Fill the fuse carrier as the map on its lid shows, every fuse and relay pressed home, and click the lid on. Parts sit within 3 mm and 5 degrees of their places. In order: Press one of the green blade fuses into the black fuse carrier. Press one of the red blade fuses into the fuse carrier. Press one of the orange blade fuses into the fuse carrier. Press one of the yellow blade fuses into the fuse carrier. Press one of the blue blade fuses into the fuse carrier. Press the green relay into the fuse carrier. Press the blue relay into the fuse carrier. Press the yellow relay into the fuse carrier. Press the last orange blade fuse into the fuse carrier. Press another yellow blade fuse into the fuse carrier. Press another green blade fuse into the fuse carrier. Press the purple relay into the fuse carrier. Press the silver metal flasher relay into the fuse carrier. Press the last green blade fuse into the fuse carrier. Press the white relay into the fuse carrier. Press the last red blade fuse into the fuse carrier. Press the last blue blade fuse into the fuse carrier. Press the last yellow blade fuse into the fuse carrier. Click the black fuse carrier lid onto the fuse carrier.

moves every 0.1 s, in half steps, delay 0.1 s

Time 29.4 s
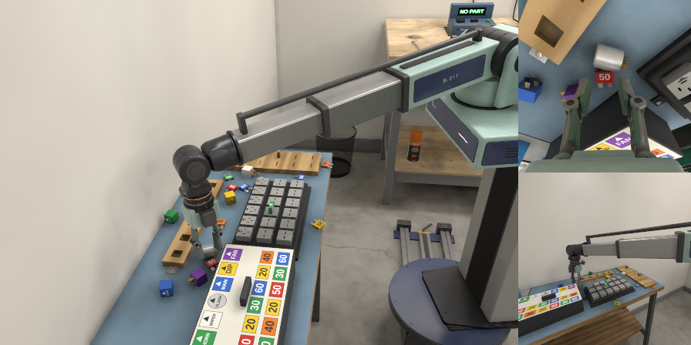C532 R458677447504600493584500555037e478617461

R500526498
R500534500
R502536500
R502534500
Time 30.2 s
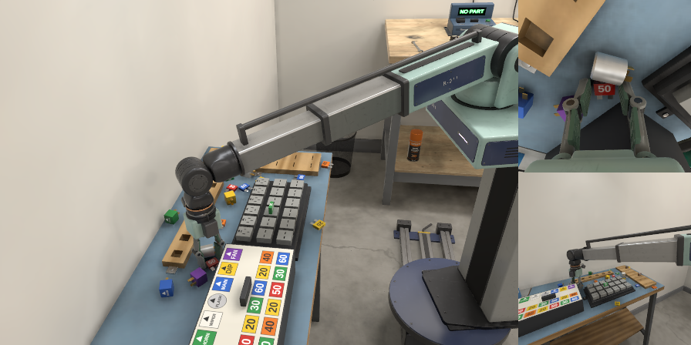C532 R458684447504600493584500555037e478624461

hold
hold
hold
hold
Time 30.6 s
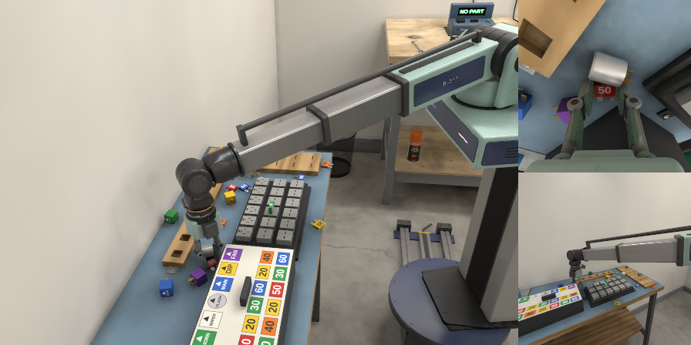C532 R458685447504600493584500555028e478625461

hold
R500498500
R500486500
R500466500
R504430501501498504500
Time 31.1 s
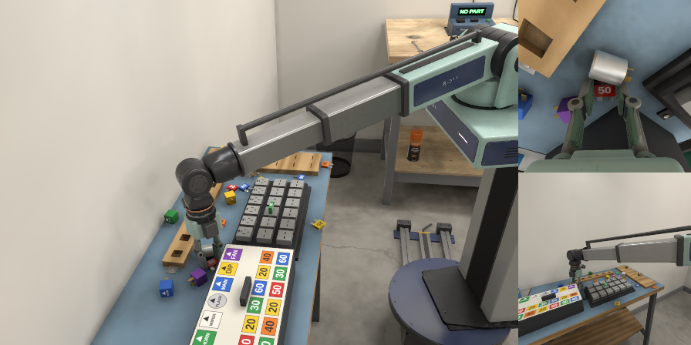C532 R458684447504600493584500555028e478623461

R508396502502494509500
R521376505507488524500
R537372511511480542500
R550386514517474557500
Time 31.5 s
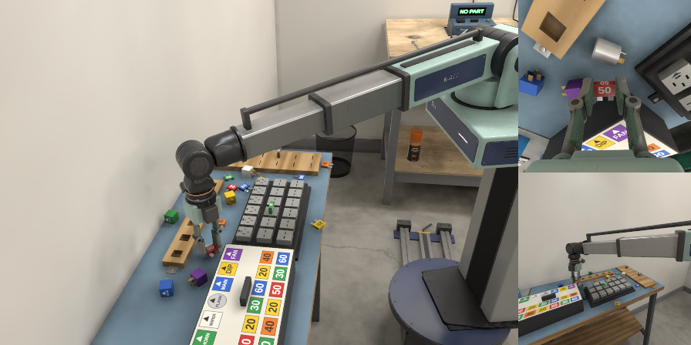C532 R460668448498600495581505558028e486608461

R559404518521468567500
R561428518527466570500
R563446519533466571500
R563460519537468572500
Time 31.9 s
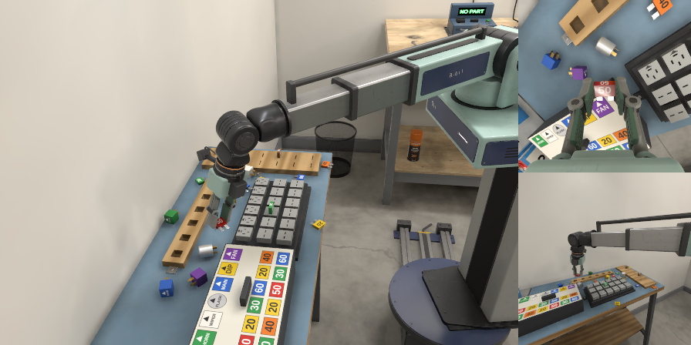C532 R469653450463593503565524572028e515600461

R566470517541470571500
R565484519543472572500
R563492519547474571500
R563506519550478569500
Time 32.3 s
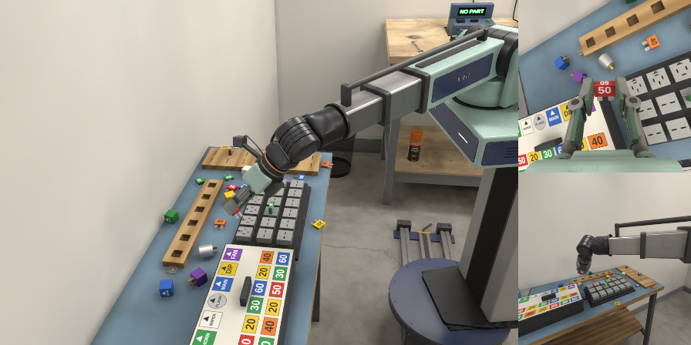C532 R479649454429570512541527587028e543609461

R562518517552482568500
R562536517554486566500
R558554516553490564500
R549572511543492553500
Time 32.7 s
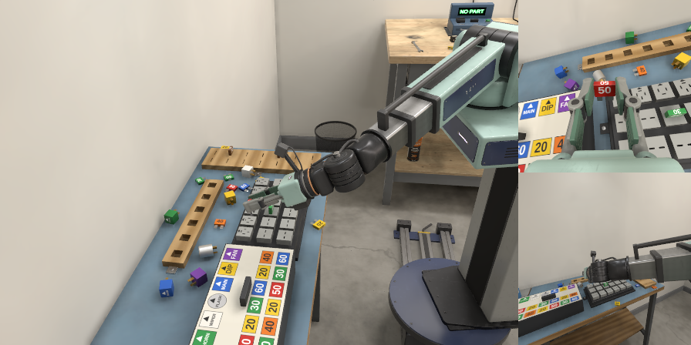C532 R488652457410539518526515595028e558624462

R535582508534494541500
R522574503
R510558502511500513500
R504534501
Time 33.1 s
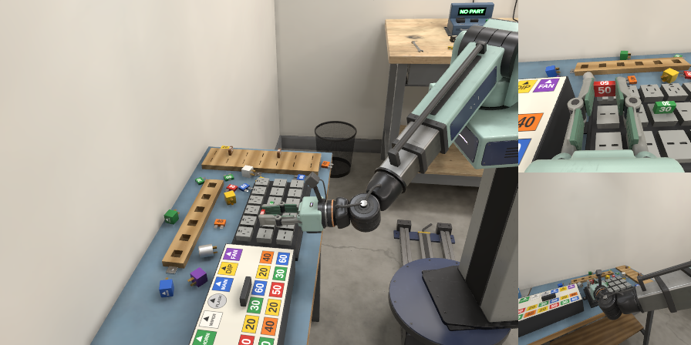C532 R494664458403511520520501598028e567647462

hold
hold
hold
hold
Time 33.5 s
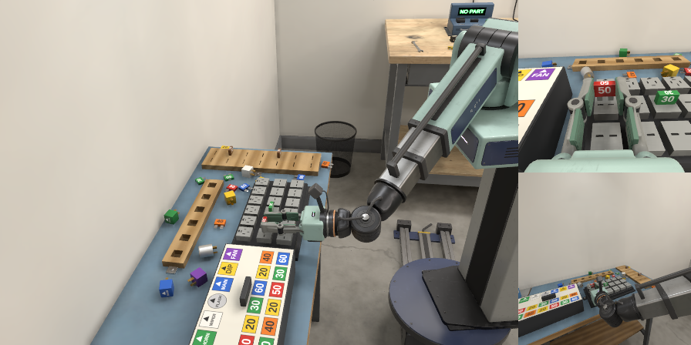C532 R495668458403508521521500598028e567652462

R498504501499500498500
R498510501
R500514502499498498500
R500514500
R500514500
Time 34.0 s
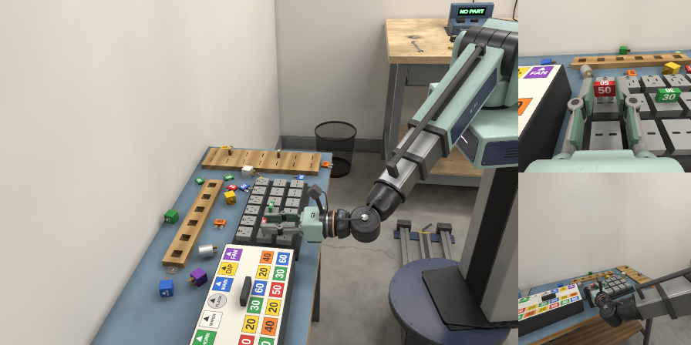C532 R495670459403509520520500598028e567652462

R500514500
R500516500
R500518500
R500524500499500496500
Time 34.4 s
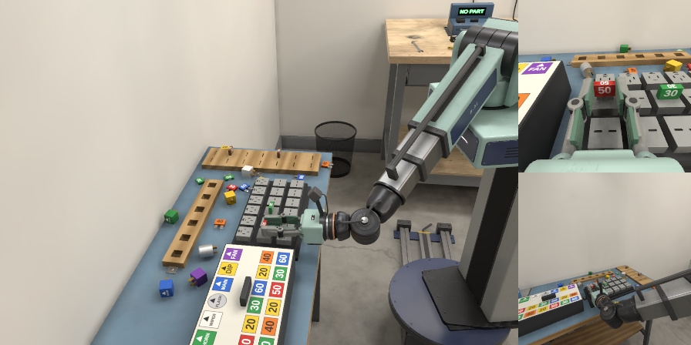C532 R495671459402509520520500598028e567655462

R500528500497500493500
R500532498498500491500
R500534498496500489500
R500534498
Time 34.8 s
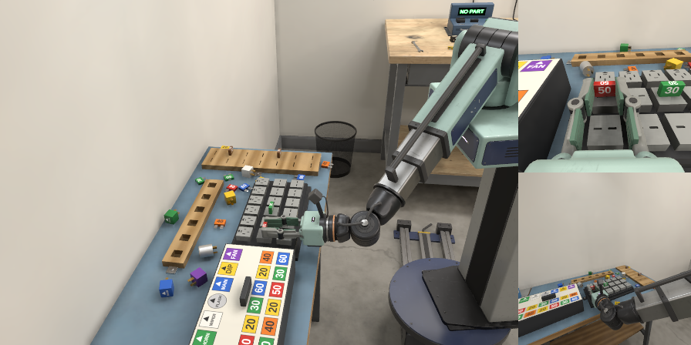C532 R495673459402508520520501598028e566656462

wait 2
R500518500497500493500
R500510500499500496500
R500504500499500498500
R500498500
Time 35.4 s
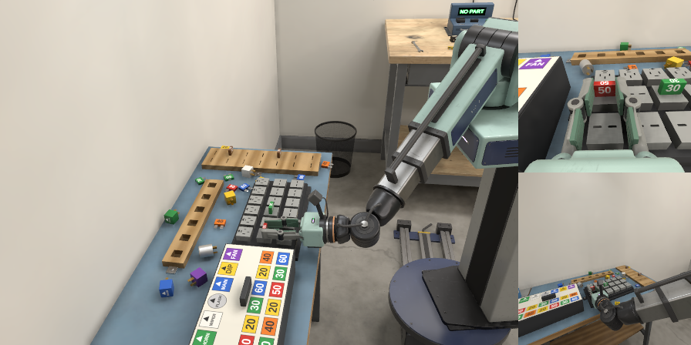C532 R495673459402509520520500598028e566657462

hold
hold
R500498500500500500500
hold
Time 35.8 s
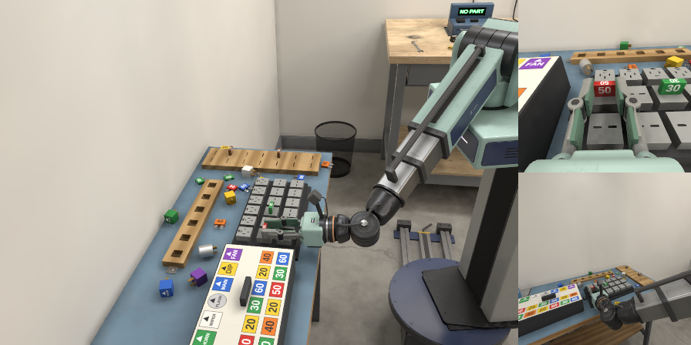C532 R495673459402510520520500598028e566656462

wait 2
R500498500500500500510
R500498500500500502505
R500486500
R500468500497500503510
R500444500494500507500
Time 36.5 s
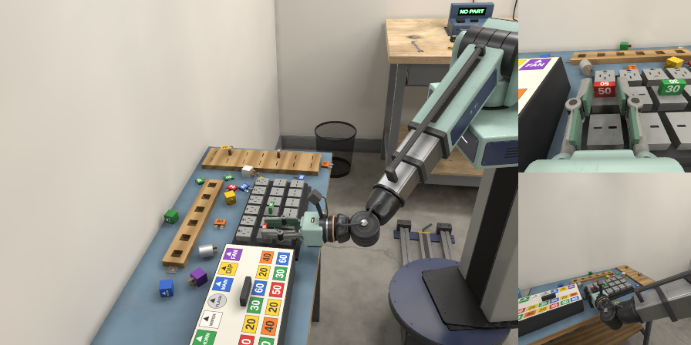C532 R495672459402509520520501598033e566655462

R501422504492502506500
R507420516496508501500
R517430533501518488500
R528446554507528471500
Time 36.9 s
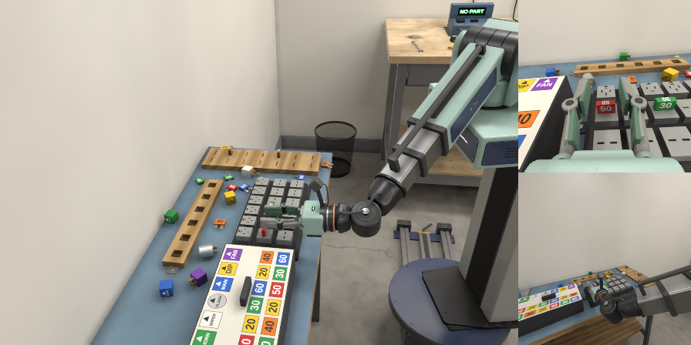C532 R495661460403508522522504597038e567644463

R539460571510536455500
R545472580509538443500
R548480585507534434500
R548486585502528429500
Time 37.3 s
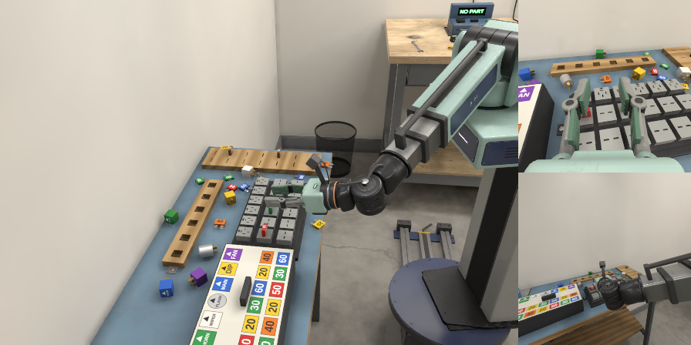C532 R500655469411525538537494593038e568633464

R548490585497522423500
R548492585492516422500
R547496587487512423500
R549498589480506426500
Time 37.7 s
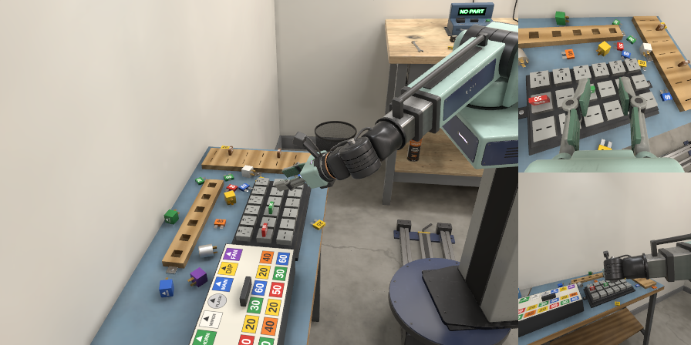C532 R508652485437560549544475586038e563612474

R548500591476502427500
R550502596469496429500
R551504598464494434500
R552508601457492439500
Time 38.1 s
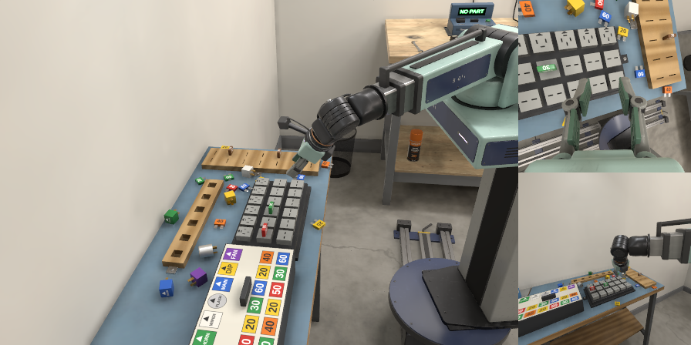C532 R515652498464583542535470589038e557603486

R554510603454492444500
R557516608450492451500
R561520615448496457500
R567530625453502464500
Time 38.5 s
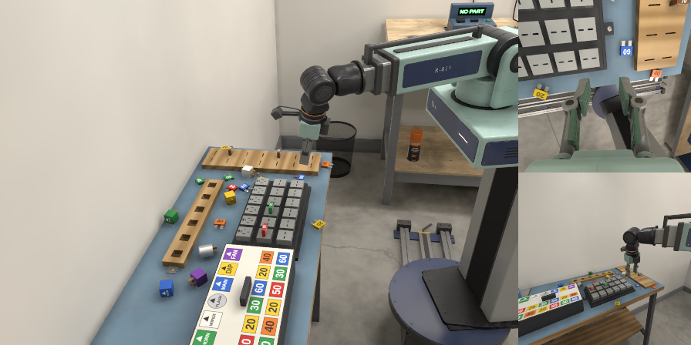C532 R524654517495599515522486596038e551598517

R570538629460512470500
R570554629473522475500
R569568625485528478500
R558578604495526478500
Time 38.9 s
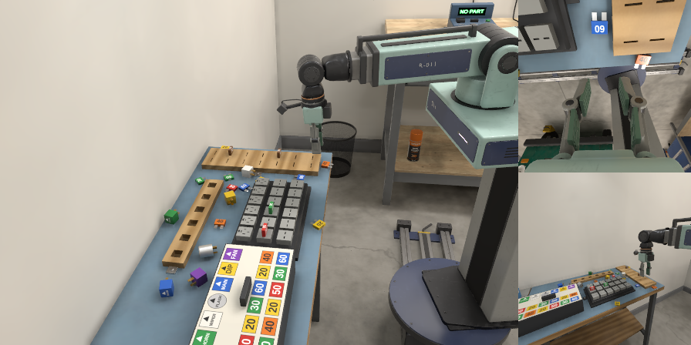C532 R533660535510599495526502597038e553602537

R543582578499520479500
R526572547500514482500
R513556524499508485500
R506532510
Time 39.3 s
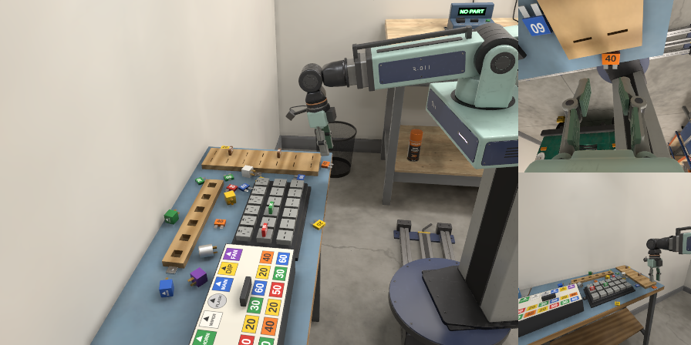C532 R542673550522597489539502592038e553615552

R501516502
hold
hold
hold
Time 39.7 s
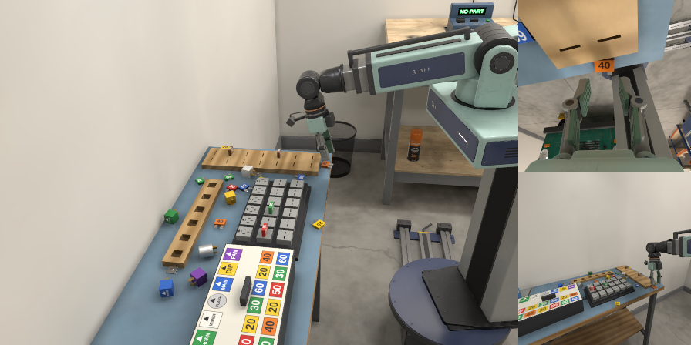C532 R542676551524596489540501592038e552616553

R500506500
R500514500502500500500
R500526500
R498534500
R498536500502500500500
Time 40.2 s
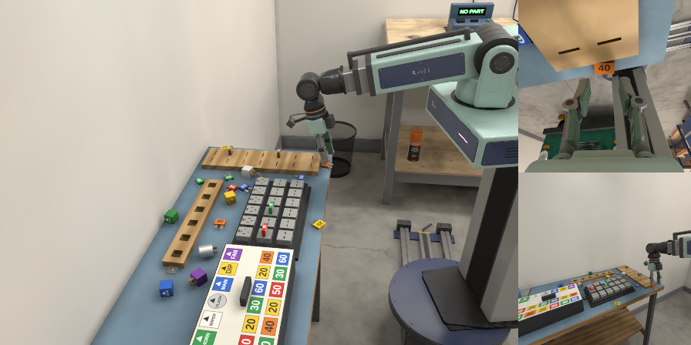C532 R542678551524596489540500592038e552618552

R500532502
R500524500
R500516500
R500508500
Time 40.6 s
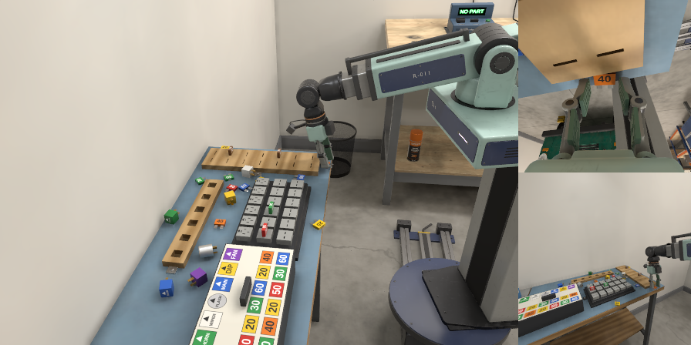C532 R542683551524597490540499592038e552622552

R500504500500500500462
hold
hold
hold
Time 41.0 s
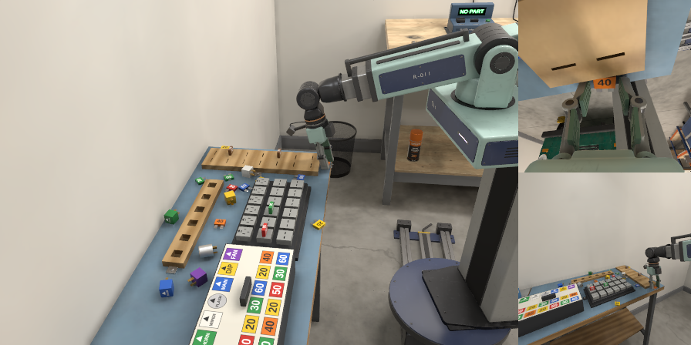C532 R542685551524597490540499592035e552623552

hold
hold
R500498500
R500486500
R499470498500502500500
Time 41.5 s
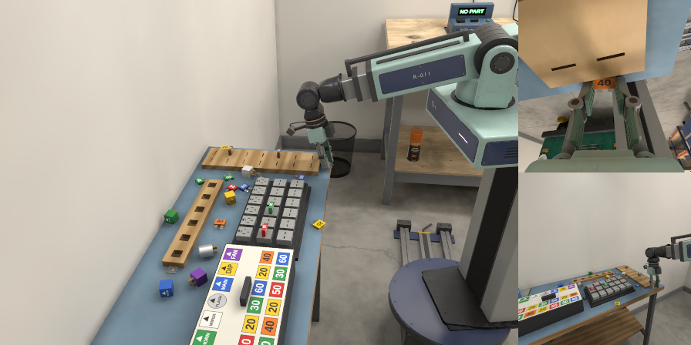C532 R542685551524597490540499592028e552623552

R495444485500510500500
R487426466500520502500
R474426434500540502500
R464444407500556502500
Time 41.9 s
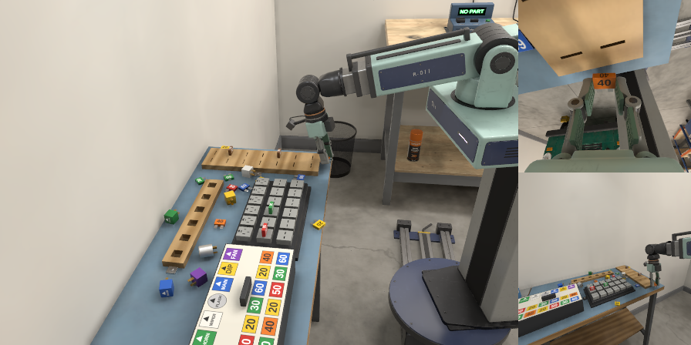C532 R541676548523597489545500589028e552614549

R458482391500566500500
R459520394498566500500
R468554417498552500500
R478574446498536500500
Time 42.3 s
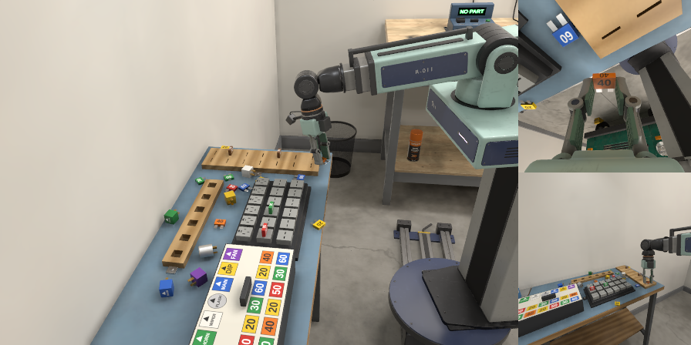C532 R535673532518597482573499569028e549615539

R488570473
R494556488
R499532496
hold
